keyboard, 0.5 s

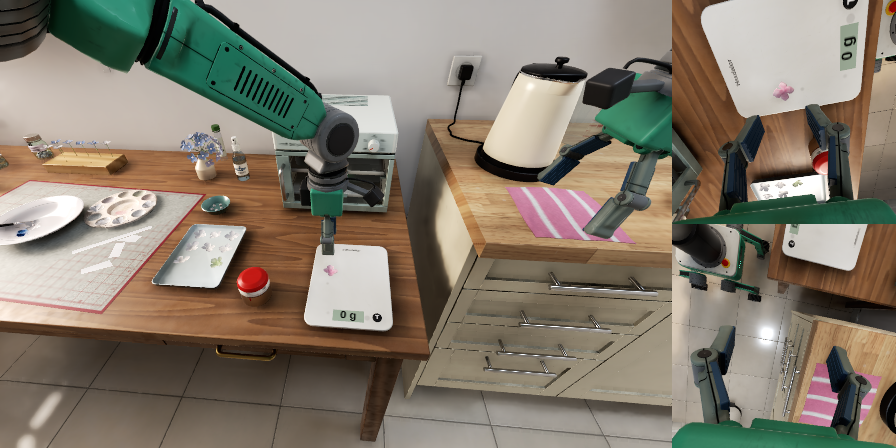R 286 201 279, -26 97 2, 9 0 100, 93. L -14 380 403, 0 100 -1, -6 -1 -100, 48. Base. Head 5 40. Camera 499, 0 65 76, 100 0 0

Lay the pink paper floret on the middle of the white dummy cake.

L> f43 w1
